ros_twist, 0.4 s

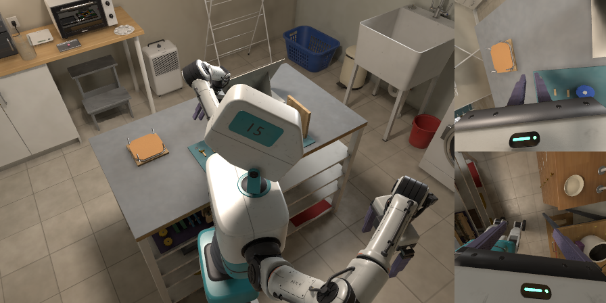R 360 -254 1238, 0 0 -100, 0 -100 0, 128. L -37 680 1030, -50 1 -86, 83 28 -48, 24. Base. Camera -109 -649 2132, 11 69 -72, 98 -19 -4

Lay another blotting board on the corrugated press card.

right_twist: {linear: {x: 0.000, y: 0.000, z: 0.000}, angular: {x: 0.00, y: 0.00, z: 0.00}}
right_gripper: {position: 0.128}
left_twist: {linear: {x: 0.265, y: -0.051, z: 0.033}, angular: {x: 0.13, y: -0.41, z: -0.01}}
left_gripper: {position: 0.024}
cmd_vel: {linear: {x: 0.000, y: 0.000}, angular: {z: 0.000}}
